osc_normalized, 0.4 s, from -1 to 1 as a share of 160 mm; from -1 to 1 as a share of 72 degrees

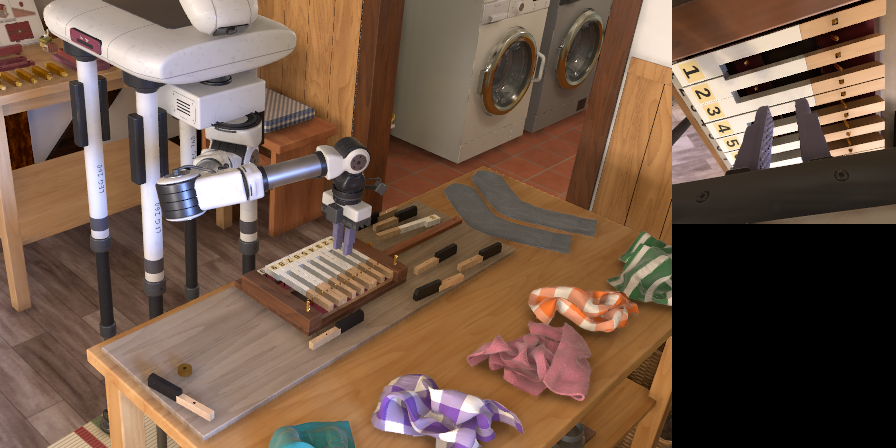R 593 28 95, 0 -1 -100, 100 -5 0, 22. Base. Camera 1625 -1131 1043, -58 64 -50, 71 70 7

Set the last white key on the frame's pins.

[-0.067, 0.429, -0.002, -0.006, 0.004, 0.616, 0.59, 0.000, 0.000, 0.000]
